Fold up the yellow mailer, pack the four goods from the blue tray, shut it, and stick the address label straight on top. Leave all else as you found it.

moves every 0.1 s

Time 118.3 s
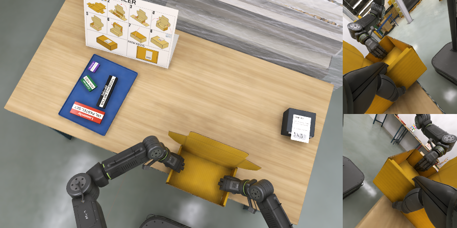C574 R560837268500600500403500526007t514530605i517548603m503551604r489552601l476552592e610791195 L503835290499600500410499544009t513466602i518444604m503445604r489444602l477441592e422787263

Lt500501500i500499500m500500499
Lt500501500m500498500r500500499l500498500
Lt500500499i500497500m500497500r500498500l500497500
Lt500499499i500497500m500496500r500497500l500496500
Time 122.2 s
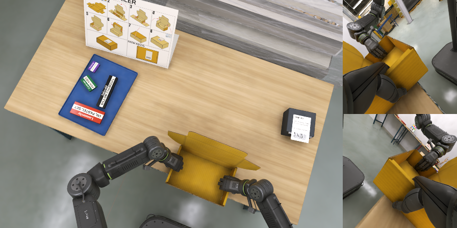C574 R560837268501600500403500526007t514530605i517548603m503551604r489552601l476552592e610791196 L504836290499600500410499544004t513470603i517454605m503454604r490455602l477455592e422787263

L502510498t502482492i501510495m501503498
L502513498t501483493i499509496m501503499r500502499
L502515498t501484494i499508497m500501500
Li500506498r500501500
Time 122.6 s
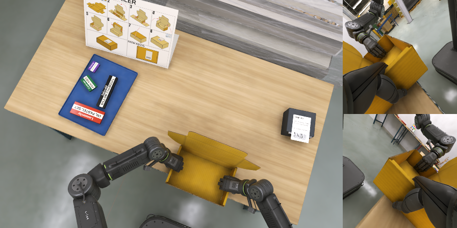C574 R560837268501600500403501526007t513530605i517548603m503551604r489552601l476552592e610791196 L504837290499600501410499544005t513472603i517455604m503455604r489456601l477455592e423788263

Lt502484495i500506498m500502499
Lt502485495
hold
Lt501485495m500501500
Li500505498
R500501500 L500507498
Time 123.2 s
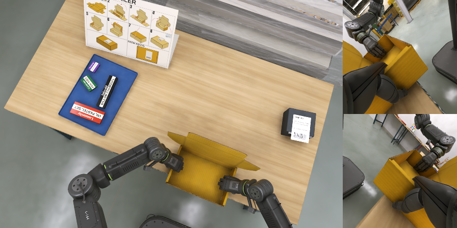C574 R560837268501600500403501526007t513530605i517548603m503551604r489552601l476552592e610791196 L504837290499600501410499544005t513473603i517455604m503455604r490456602l477455592e423788263

R500495500e499494500 L500501498e502495500
R500486500e499485500 L500493498e503486500
R499475499e500475500 L501481498e502477500
R499465499e501470501 L501469498e502471501
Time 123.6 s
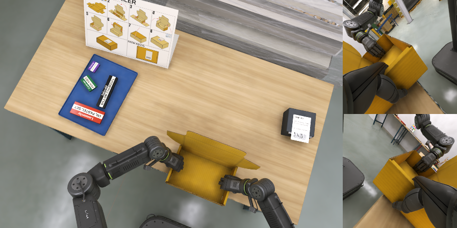C574 R560833268501600499403501526007t513530605i517548603m503551604r489552601l476552592e610787196 L504834290499600500410499544005t513472603i517455604m503455604r489456602l477455592e423785263

R499464498e501469501 L500465497e501470502
R499467498e500471501 L500468498e502471501
R499470499e499472501 L500471499e503472501
R499470500e499472501 L501471499e503472501
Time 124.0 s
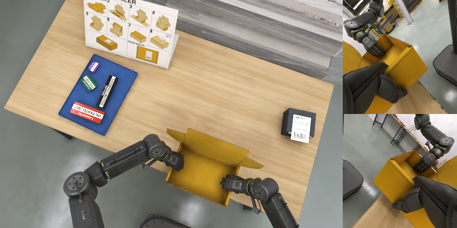C574 R560822268501600500403501526007t513530605i517548603m503551604r489552601l476552592e611777196 L504824290499600500410499544005t513472603i517454604m503455604r489456602l477455592e423775263

R499471500e499472501 L501472499e502472501
R499474499e498474501 L500475498e503474500
R499481499e497478501 L500482498e503478500
Le504487500
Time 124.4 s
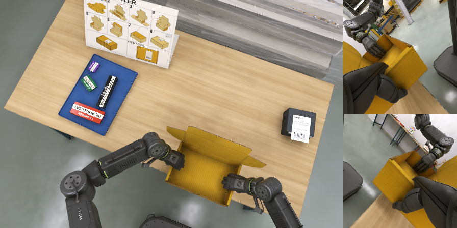C574 R560815268501600500403501526007t513530605i517548603m503551604r489552601l476552592e610769196 L504816290499600500410499544005t513472604i517454604m503455604r489456602l477455592e423766263

hold
L501499499
hold
hold
hold
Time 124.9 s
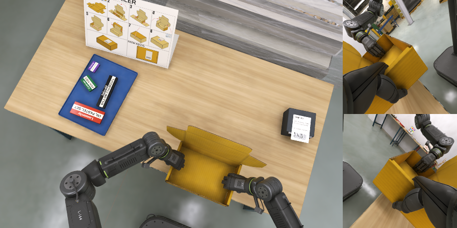C574 R560815268500600500403501526007t513530605i517548603m503551604r489552601l476552592e610767196 L504816290499600500410499544005t513472604i517454604m503455604r489456602l477455592e423765263

hold
B504503500
B513510500
B523519499
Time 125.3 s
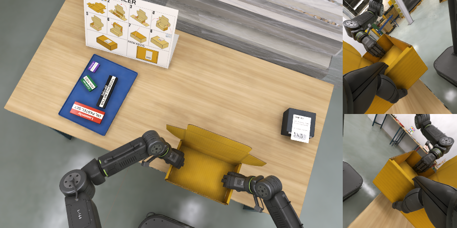C574 R560814271500600500403500526007t513530605i517548603m503551604r489552601l476552592e609767198 L503815293499600501410499544005t513472604i517454604m503455604r489456602l477455592e422765265

B532526499
R496500504 B539532499
Lt501486496m500502499r500502499 B545537499
B549540499
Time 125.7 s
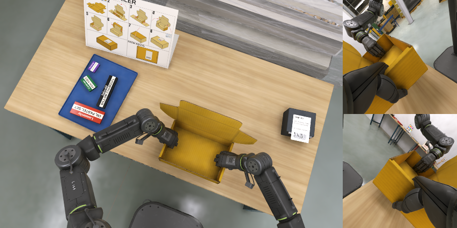C574 R553815293500600500404500526007t513530605i517548603m503551604r489552601l476552592e603767217 L496816315499600500410499544005t513472604i517455604m503455604r489456602l477455592e416765285

B551541499
Lt501486495 B551541499
L500499498 B549540499
B545537499
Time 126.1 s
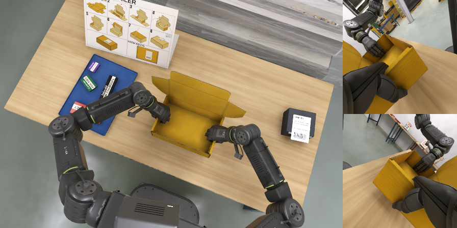C574 R544815318500600499404501527007t513530605i517548603m503551604r489552601l476552592e595767243 L488816341499600500411499545005t513472604i517455604m503455604r489456602l477455592e408765311

B539532499
B532525499
B523518499
B513510500
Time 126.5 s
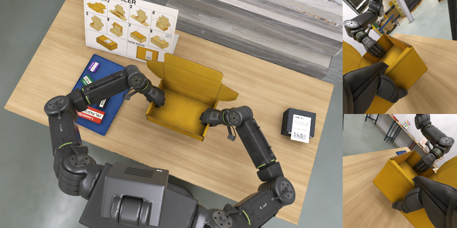C574 R540815333501600499404501527007t513530605i517548603m503551604r489552601l476552592e589767259 L484816356499600500411499545005t513472604i517455604m503455604r489456602l477455592e403765328

hold
hold
hold
hold
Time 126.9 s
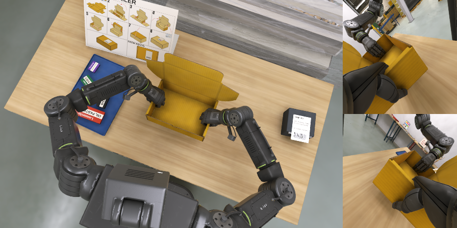C574 R540814333500600500404500527007t513530605i517548603m503551604r489552601l476552592e589767260 L484816355499600500411499545005t513472604i517454604m503455604r489456602l477455592e402765329

hold
hold
hold
hold
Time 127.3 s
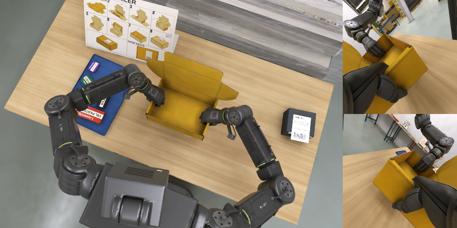C574 R540815333500600500404501527007t513530605i517548603m503551604r489552601l476552592e589767261 L484816356499600500411499545005t513472604i517455604m503455604r489456602l477455592e402765329

R503509510501499501500 L504509509500501500500
R507520522 L508519521
R510529532500498501500 L511528531
R511533535 L512531535
